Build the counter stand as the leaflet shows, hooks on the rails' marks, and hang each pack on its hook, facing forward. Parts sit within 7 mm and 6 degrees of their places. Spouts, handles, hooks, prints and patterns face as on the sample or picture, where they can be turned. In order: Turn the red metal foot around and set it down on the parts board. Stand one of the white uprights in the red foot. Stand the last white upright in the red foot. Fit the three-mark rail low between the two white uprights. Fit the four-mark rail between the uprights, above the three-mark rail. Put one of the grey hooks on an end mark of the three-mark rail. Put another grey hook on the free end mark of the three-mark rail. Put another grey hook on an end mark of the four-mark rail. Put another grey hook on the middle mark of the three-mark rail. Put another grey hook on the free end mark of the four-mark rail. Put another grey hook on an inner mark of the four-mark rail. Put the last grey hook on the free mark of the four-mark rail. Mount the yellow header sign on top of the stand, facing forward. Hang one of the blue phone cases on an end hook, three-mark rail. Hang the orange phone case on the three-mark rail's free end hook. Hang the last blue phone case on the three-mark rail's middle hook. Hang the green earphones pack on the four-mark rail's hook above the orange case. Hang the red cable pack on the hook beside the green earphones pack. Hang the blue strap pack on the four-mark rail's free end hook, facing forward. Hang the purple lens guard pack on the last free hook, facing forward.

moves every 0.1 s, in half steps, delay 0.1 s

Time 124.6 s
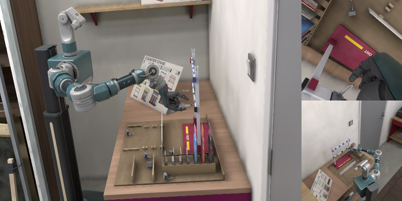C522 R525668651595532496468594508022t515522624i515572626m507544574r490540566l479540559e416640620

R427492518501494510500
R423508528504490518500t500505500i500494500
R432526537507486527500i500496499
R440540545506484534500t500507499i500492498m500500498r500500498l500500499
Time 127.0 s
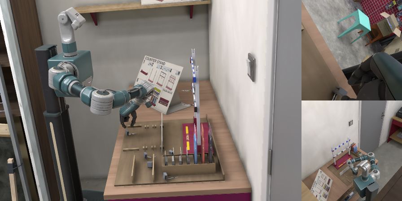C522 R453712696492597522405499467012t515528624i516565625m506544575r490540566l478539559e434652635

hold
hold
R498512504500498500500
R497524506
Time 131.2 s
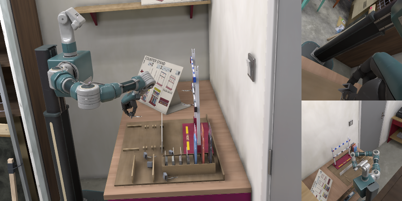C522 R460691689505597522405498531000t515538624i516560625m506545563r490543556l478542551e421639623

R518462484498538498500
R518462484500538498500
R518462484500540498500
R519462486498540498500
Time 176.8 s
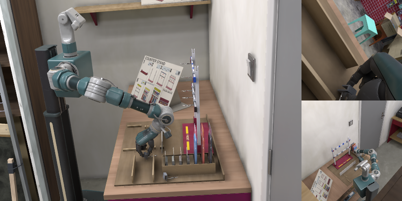C522 R475722634494597523402499478001t515535624i516557625m507544572r490540564l479539557e431636631

Rt501512496i502488496m500500497r500500497l500500498
Rm500500497l500500498
Rm500500497r500500497l500501498
hold
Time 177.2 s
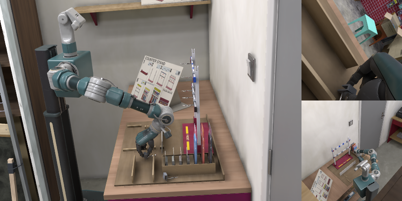C522 R475722634494597523402499478000t515535624i516557625m507544568r490540560l479540554e431636631

R498496502m500500497r500501497l500501498
R500480502498500502500
R500458502498498504500m500500497l500501498
R503438506499488506500r499501498
R503430510499478506500
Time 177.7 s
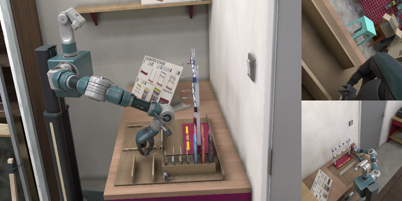C522 R476718634493597522403498478000t515535624i516557625m507544565r491541558l479541552e431634631

R508436515498470502500i502487495m500501498r500501499l500501499
R510448519500464500500e507464513
R510456519500460498500r500502499e507464513
R512458519500460498500
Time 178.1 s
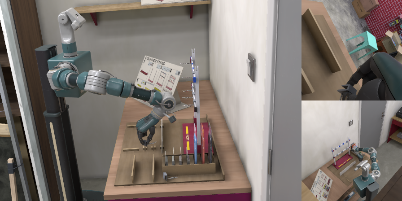C522 R477705636487597520409496459001t515535624i516557625m507545563r490542556l478542551e432627633

R510458519502460498500
R512456519502460500500
R512456519502462498500
R514456521502462498500
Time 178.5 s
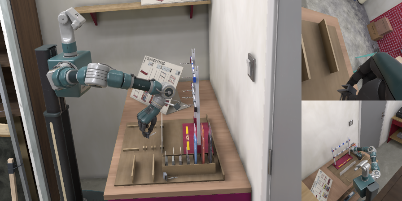C522 R479696639482597517425497434001t515535624i516557625m507545562r490543556l478542551e432620635

R514456521502460498500
R516458518502460498500e499468512
R516458518502460498500
R516456518502460500500
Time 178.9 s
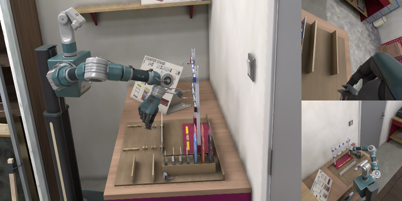C522 R483688642479597513446500416001t515535624i516557625m507545562r490543556l478542551e432613637

R518456520502462500500
R518456520502462500500
R520456520502460498500
R520458518502460498500
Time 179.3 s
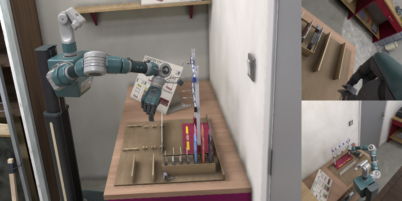C522 R487679646477597508472501404001t515535624i516557625m507545562r490543556l478542551e431608639

R520458518502460500500
R520458520502460500500e495476511
R522456520502462500500
R524456520502462500500
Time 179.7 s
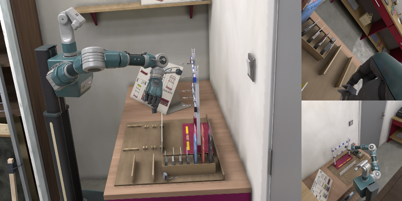C522 R491670649475597503501503400001t515535624i516557625m507545562r490543556l478542551e429603640

R526456517502460500500
R526458517502460500500
R524456520502460500500
R526456519504460500500
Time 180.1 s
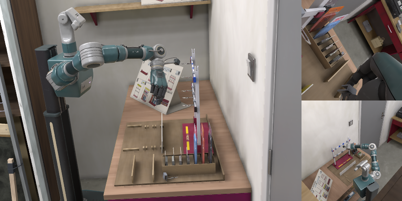C522 R497661652475597497529505404001t515535624i516557625m507545562r490543556l478542551e428599641

R528456519502462502500e497484508
R528458519502462502500
R528458521502460500500
R530458519502460500500
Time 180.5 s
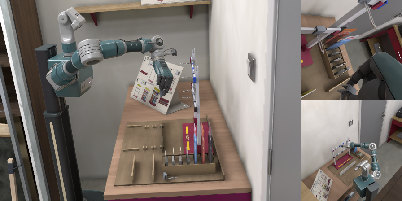C522 R503652655475596492554507416001t515535624i516557625m507545562r490543556l478542551e427596643

R530456517502460502500
R530456519502460502500
R532456519502462502500
R534458518500462502500t503511497e507496513
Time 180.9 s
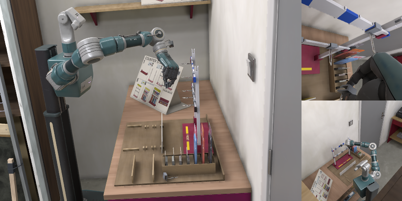C522 R510644659477596487576510436001t515535624i516557625m507545562r490543556l478542551e427595644

R534458518500460502500e510496515
R534456520500460502500e512498517
R534456518502460502500e516502516
R538458518502460502500
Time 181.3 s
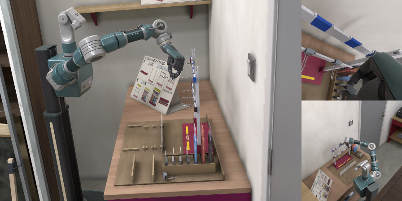C522 R517635662479596481591512459001t516535624i516557625m507545562r490543556l478542551e429594647

R548460517500462500500
R556466516500466500500t501512496i502488496
R557478510500478500500
R547490503500490500500
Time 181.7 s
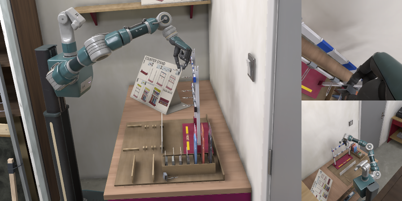C522 R528627665484596477598513485001t516535624i516557625m507545562r490543556l478542551e435595653

R526496501
hold
hold
R496498502500500500500
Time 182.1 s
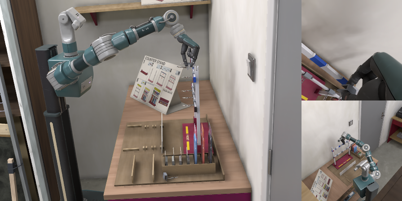C522 R535625665484596477599513490001t516535624i517557626m507545562r490543556l478542551e440597660

hold
R499500506
hold
hold
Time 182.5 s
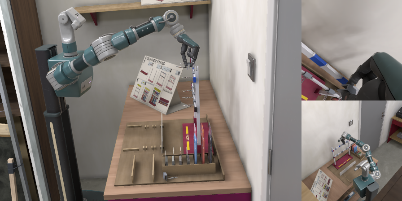C522 R534625665484596477599514490001t516535624i517557626m507545562r490543556l478542551e441598660

R496498502
R496498502
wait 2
R504500504498498496500
R515500504495496492500
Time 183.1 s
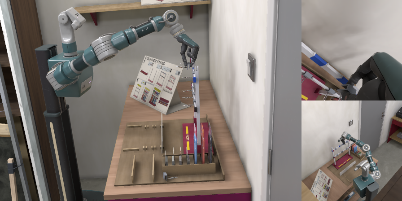C522 R534625665484596477599514490001t516535624i517557626m507545562r490543556l478542551e440597660

R521500504493496491500
R521502504493498489500
R512510503495498492500
R502518502498498496500
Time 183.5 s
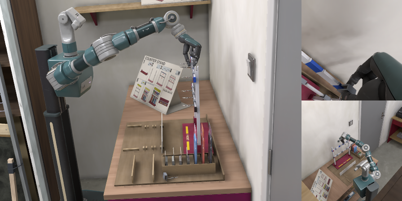C522 R539625665491596473599507492001t516535624i517557626m507545562r490543556l478542551e441598661

R498524502500500496500
R496526504500500496500e494504485
R496516502
Rt500511497i501487495
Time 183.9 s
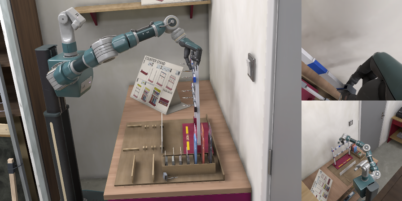C522 R539630665494596472600504492001t516535624i517557626m507545562r490543556l478542551e440599657

hold
hold
hold
Rt501509497i502491496
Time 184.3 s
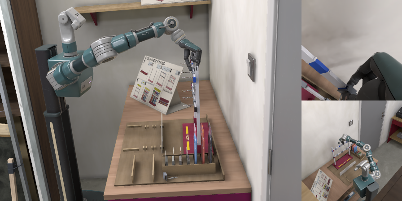C522 R539631665494596472600504492001t515535624i516557625m507545562r490543556l478542551e440599657

Rt500503499i500497499
Rt500499500i500501500
Ri500501500
Rt500498500i500501500
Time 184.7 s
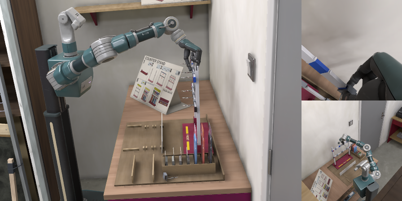C522 R539631665494596472600504492003t515534624i516558625m507545562r490543556l478542551e440599657

Rt500498500i500502500
Rt500494500i499506500m500500502r500499501l500499501
Rt500495500r500499502l501498504
Rt500497500m500500505r500498506l500499503
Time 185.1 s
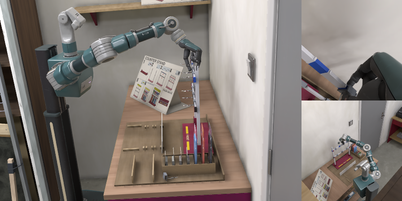C522 R539631665494596472600504492007t515531624i516561625m507545563r490543556l478542551e440599657

Rm499499508r500499504l501498505
R498496504r500497504l500499503
R496484504m499501504r500498503l500500503
R494468505m500500502r500499503l500500502
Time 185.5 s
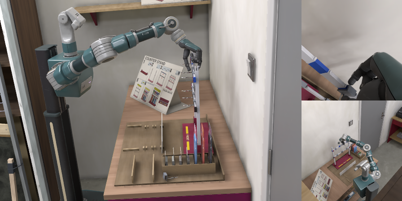C522 R539631665494596472600504492012t515528624i515566626m506544570r490540561l479540556e440599657

R476456505m500500502r500500502
R458450504m500499503r500500502l500500501
R456438503m500500502r500501502l500500501
R470428503
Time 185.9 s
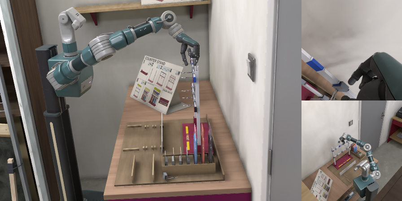C522 R535623665494596472600504492012t515528624i515566626m506544573r490539564l478540558e437595656

R487436505l501499501
R497454506e505484530
R498478502
R498490502
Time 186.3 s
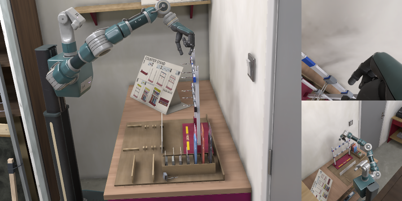C522 R531610665494596472600504492012t515528624i515566626m506544574r490540566l479539559e435591659

hold
hold
hold
hold
hold
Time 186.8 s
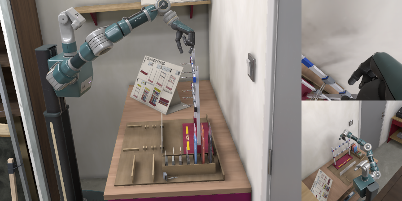C522 R532609665494596472600504492012t515528624i515566626m506544574r490540566l479539559e435590660

R498500502
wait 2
R498500504
hold
R498496504
R498488504e502490504
R496476504e502478502
R496464504e502466500
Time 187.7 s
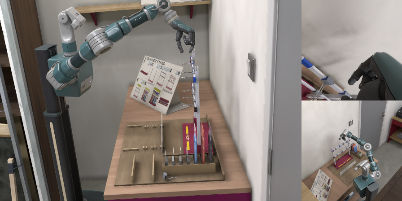C522 R532608665494596472600504492012t515528624i515566626m506544574r490540566l479539559e436589661

R496454502e504462504
R498446502e507458509
R498448504e507458509
R498454504e505460506
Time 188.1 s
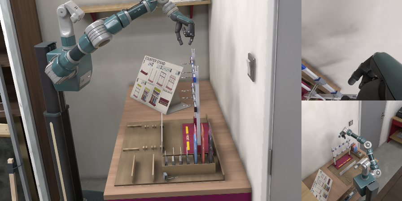C522 R532598665494596472600504492012t515528624i515566626m506544574r490540566l479539559e436581661

R498460502e504462502
R498458502e504462502
R496456502e504460502
R496456504e504460504
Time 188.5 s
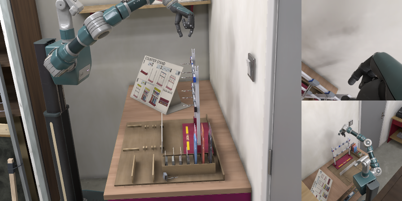C522 R532589665494596472600504492012t515528624i515566626m506544574r490540566l479539559e436572661

R496458504e504462502
R498458504e504462502
R498458504e504460502
R498458504e504460502
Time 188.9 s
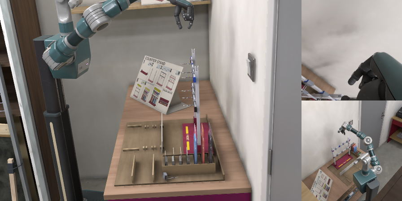C522 R532580665494596472600504492012t515528624i515566626m506544574r490540566l479539559e436563661

R496456504e504460502
R496456502e504460502
R498456502e504460502
R498456504e504458502
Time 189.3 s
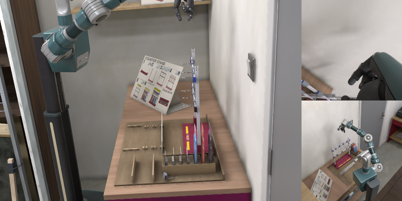C522 R532571665494596472600504492012t515528624i515566626m506544574r490540566l479539559e436554661

R498460504e502458498
R496470504e502464496
R496482504e502480498
hold
